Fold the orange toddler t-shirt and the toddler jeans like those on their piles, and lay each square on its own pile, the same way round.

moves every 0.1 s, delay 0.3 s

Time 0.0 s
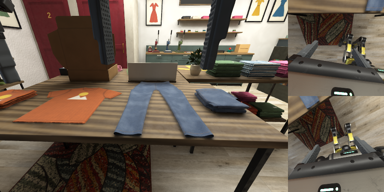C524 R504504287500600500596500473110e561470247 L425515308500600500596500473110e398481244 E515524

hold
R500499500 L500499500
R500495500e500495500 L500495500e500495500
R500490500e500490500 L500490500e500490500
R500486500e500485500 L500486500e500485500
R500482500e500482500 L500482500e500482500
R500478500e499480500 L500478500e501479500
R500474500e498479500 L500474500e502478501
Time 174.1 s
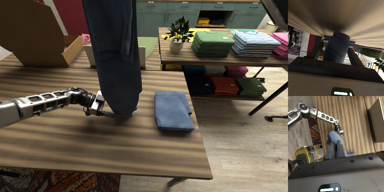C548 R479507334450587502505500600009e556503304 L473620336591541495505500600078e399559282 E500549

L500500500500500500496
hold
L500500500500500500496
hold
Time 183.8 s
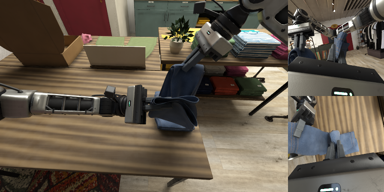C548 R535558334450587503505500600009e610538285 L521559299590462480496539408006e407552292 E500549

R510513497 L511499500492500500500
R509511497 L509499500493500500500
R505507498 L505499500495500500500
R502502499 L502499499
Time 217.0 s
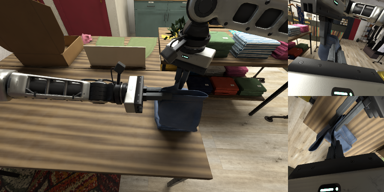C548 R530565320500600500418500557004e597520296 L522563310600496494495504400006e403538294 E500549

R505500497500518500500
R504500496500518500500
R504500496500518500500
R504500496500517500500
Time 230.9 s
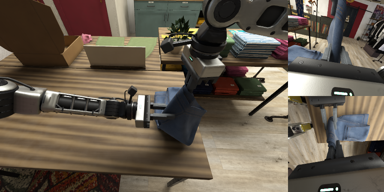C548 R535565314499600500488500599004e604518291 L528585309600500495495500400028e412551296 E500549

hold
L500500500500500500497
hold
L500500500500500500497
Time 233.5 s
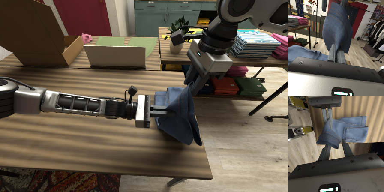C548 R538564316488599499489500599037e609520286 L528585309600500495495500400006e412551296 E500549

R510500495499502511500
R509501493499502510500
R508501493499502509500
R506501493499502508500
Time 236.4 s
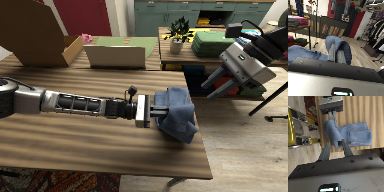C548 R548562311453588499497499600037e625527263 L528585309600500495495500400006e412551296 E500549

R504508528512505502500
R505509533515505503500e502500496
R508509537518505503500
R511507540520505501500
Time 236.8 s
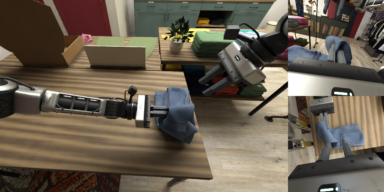C548 R548565319451586512502487599037e626528262 L528585309600500495495500400006e412551296 E500549

R513506541522505500500
R516505541525504500500
R518504538527502498500
R518501534528500497500
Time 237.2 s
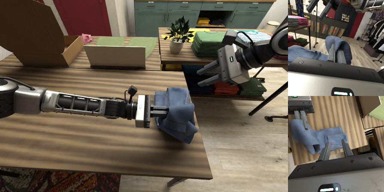C548 R551568333450580534509465593037e626529260 L528585309600500495495500400006e412551296 E500549

R518499529529497495500
R517498523529495493500
R513497515529493492500
R509497506529490492500
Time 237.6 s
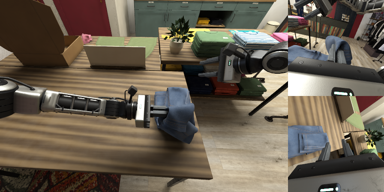C548 R560570352453558566509428569037e627532257 L528585309600500495495500400006e412551296 E500549

R504498497529487491500
R500499488528484490500
R495502479525482490500
R491505471523480491500
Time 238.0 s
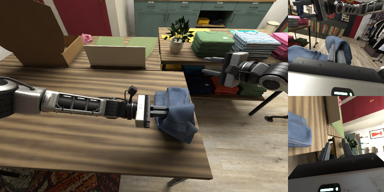C548 R565569357449532580492406532037e629534253 L528585309600500495495500400006e412551296 E500549

R490511464521479491500e501505490
R489514457519477492500
R490516452516476492500
R491516450513477493500
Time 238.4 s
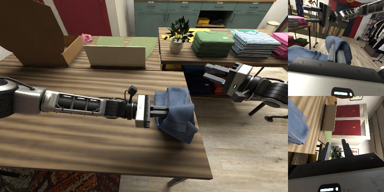C548 R562570346431512571475404491037e630533249 L528585309600500495495500400006e412551296 E500549

R493518449511477495500
R496517449508478496500
R499516452506480497500
R501514456505482498500
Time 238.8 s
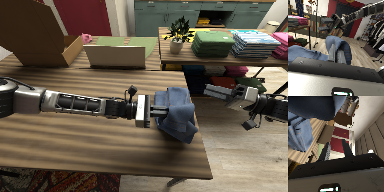C548 R558577326411507546472412461037e630534245 L528585309600500495495500400006e412551296 E500549

R503511461503484499500
R503509467502486499500
R503507474501489499500
R502505482501493500500
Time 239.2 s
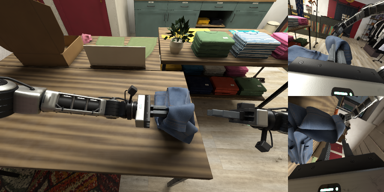C548 R558584307403508522481417447037e631534242 L528585309600500495495500400006e412551296 E500549

R501502491500496500500
R500500497
R500500500
hold
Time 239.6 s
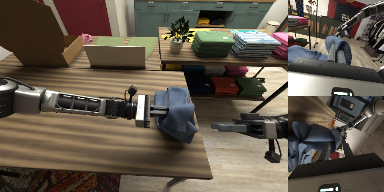C548 R559587296401509506489418443037e631534241 L528585309600500495495500400006e412551296 E500549

hold
R494502501501500501495
R488505501502500501500
R482507500502500501500
R479508500502500501500
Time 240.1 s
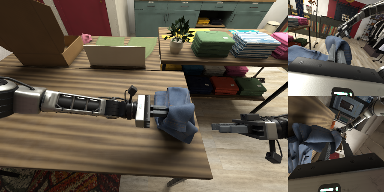C548 R559587295401509505490418443036e631534241 L528585309600500495495500400006e412551296 E500549

R476508501503500502500
R474507502503500502500
R473505502503500501500
R473503502
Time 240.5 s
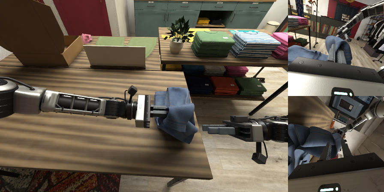C548 R551590295400507505492420440032e630537244 L528585309600500495495500400006e412551296 E500549

R474502502502500500500
R476502502
R480502501501500500500
R485501501
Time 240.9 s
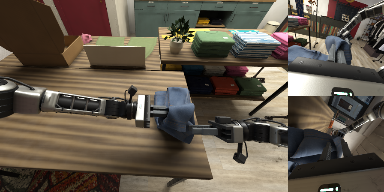C548 R541592296400505505493422438032e628542250 L528585309600500495495500400006e412551296 E500549

R491500501501500500500
hold
hold
hold
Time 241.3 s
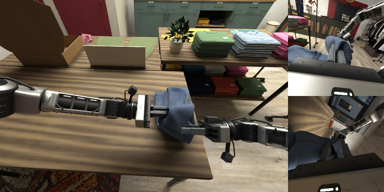C548 R532593296400505505493423436032e626546253 L528585309600500495495500400006e412551296 E500549

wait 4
R500500500500500500496
hold
R500500500500500500496
hold
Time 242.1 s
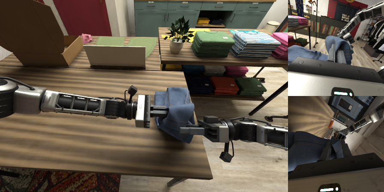C548 R531593297400505505493424436032e626546254 L528585309600500495495500400006e412551296 E500549

R500499500500500500496
hold
R500500500500500500496
hold
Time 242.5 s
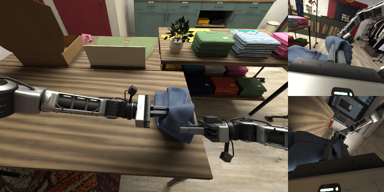C548 R531593297400505505493424436020e626546254 L528585309600500495495500400006e412551296 E500549

R500500500500500500496
hold
R500500500500500500497
hold
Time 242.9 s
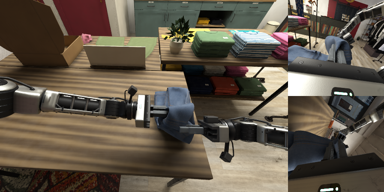C548 R531593297400505505493424436012e626546254 L528585309600500495495500400006e412551296 E500549

R500500500500500500497
hold
hold
hold
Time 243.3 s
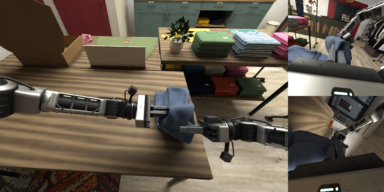C548 R531593297400505505493424436004e626546254 L528585309600500495495500400006e412551296 E500549

R500500500500500500497
hold
R500499499498500500500
R500498498495500500506
R501497498493500500500
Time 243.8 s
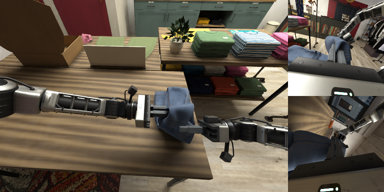C548 R531593297400505505493424436003e626546254 L528585309600500495495500400006e412551296 E500549

R501497498491501500500
R500496498490501500500
R500496497490500500500
R500495497489500500500
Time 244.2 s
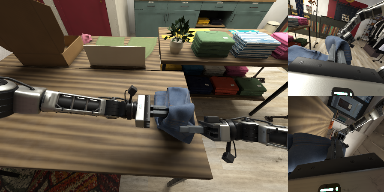C548 R531592296400505505493419442004e627545253 L528585309600500495495500400006e412551296 E500549

R500494498488501500500
R500494498488501500500
R501494498487501500500
R501494499486501500500
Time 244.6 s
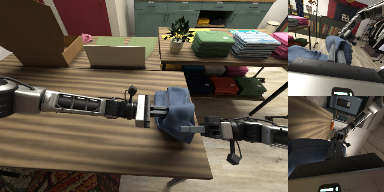C548 R531590295400506505493410456004e627543252 L528585309600500495495500400006e412551296 E500549

R500493499486501500500
R500493498485501500500
R500492499484501500500
R500491499484501500500
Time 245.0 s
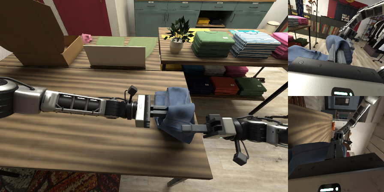C548 R532587294400507505492404475004e628541251 L528585309600500495495500400006e412551296 E500549

R500492500484501500500
R500491500484501500500
R500490500483501500500
R500490501483502500500
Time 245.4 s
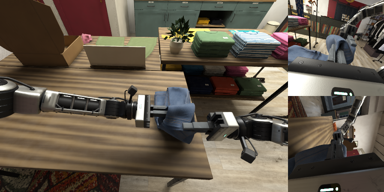C548 R532583294400508505492400498004e629539249 L528585309600500495495500400006e412551296 E500549

R500490502483502500500
R501489503482502500500
R501488503482502500500
R500488504483502500500
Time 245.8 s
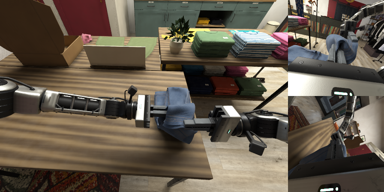C548 R532579294401509505492403524004e629537248 L528585309600500495495500400006e412551296 E500549

R500488505483502500500
R500488505482502499500
R500489505482502499500
R500490506483502500500
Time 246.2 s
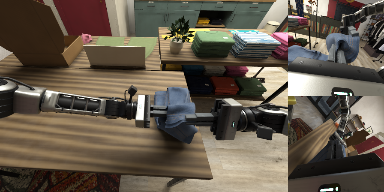C548 R532574296401511505493413548004e630535246 L528585309600500495495500400006e412551296 E500549

R500491506483502500500
R500492506483502500500
R500492506483502500500
R501493507484503500500e500495504
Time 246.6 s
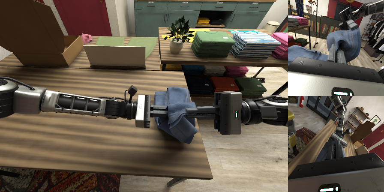C548 R532570298401513505494428569004e630533246 L528585309600500495495500400006e412551296 E500549

R501494508484503500500
R500494508485502500500
R500495508485502500500
R500494509486502500500
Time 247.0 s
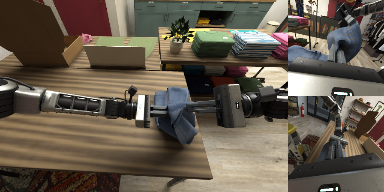C548 R532567301401515505497447585004e630532247 L528585309600500495495500400006e412551296 E500549

R501495509487502500500
R501495509487502500500
R500496509488502500500
R500497508489502500500
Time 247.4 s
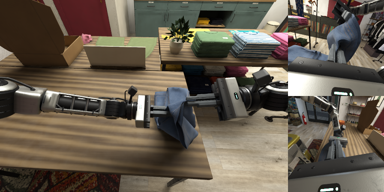C548 R532564305401516505499467595004e630532249 L528586309600500495495500400006e412551296 E500549

R500497508489502500500
R500497507490502500500
R500497506492502500500
R501498506493501500500
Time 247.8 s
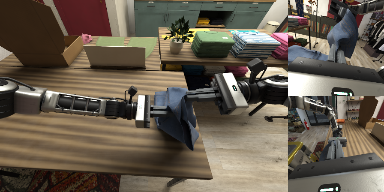C548 R532563308401516505502483598004e629531251 L528586309600500495495500400006e412551296 E500549

R501498506493501500500
hold
hold
hold
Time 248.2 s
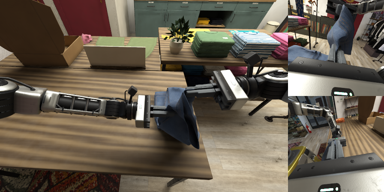C548 R533562311402517505504497600004e629531253 L528586309600500495495500400006e412551296 E500549

hold
hold
hold
hold
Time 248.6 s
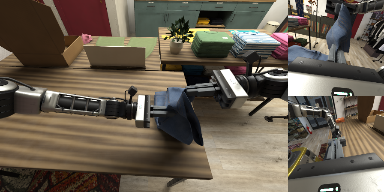C548 R533561312402517505505499600004e628531254 L528586309600500495495500400006e412551296 E500549

hold
hold
hold
L500500500500500500530
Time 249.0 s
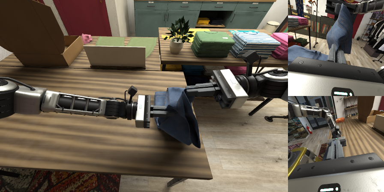C548 R533561312402517505505499600004e628531254 L528586309600500495495500400006e412551296 E500549

R499499500 L499500500
R499499499
L498500500
R500499499 L497499500
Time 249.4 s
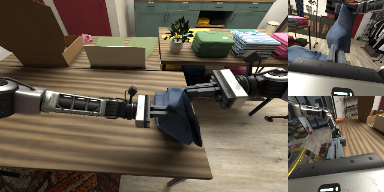C548 R533561312402517505505499600004e628531254 L528586309600500495495500400024e412551296 E500549

R499498499 L495499500
R499498498 L491499500500500501500
R499498498501500500500 L486499500
R499498497 L482499500500500501500
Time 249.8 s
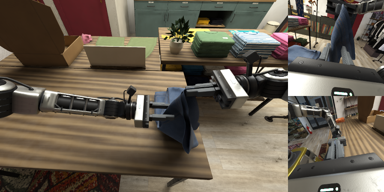C548 R532561311402517505505499600004e629531254 L527585309600500495495500400036e411551296 E500549

R498498497501500500500 L479499500500500501500
R498499498 L480498500500500501500
R499499498501499500500 L483497499501500502500
L488497499501502504500
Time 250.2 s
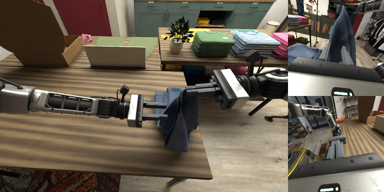C548 R532560310402517505505498600004e629531253 L520585309600502495495500400036e407548294 E500549

R500499499501500500500 L493497499501503507500
R500499499 L496496499502504510500
R499500499 L497494498503506512500
R499500499 L498492497503506513500
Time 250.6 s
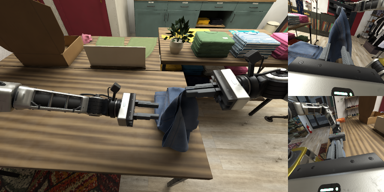C548 R531560309402517504504497600004e629531253 L514584309600506493493500400036e402543292 E500549

L498491497503506513500
R500500499 L498490497503506512500
R500500499501500500500 L498489497503506512500
R500500499 L499488496503506513500e520453502
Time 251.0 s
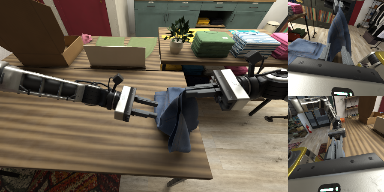C548 R531560309402517505504496600004e629531252 L513581308596524487486503401036e403529295 E500549

L499487496503505512500
R500499499 L499486496502505512500
L498485496502505512500e518464494
L499485496503505511500e515469492
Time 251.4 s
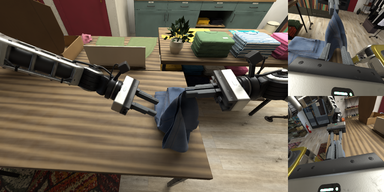C548 R531560309402517505504495600004e629530252 L512576306588542480476504403036e410510297 E500549

L499486496503505510500e515472491
L499486496502505510500e515474491
R500500499 L500485496502505510500e514477490
L500486496502504509500e512480490
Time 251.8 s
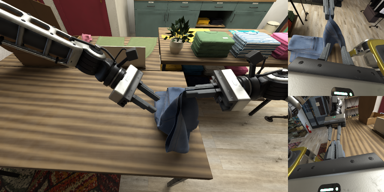C548 R531560308402517505504495600004e629530252 L511569305578557476469503405036e417494294 E500549

R500500500 L500488496502504508500e510484491
R500499501501500500500 L500492498501502505500e506491495
L500497499500501502500
R500500500
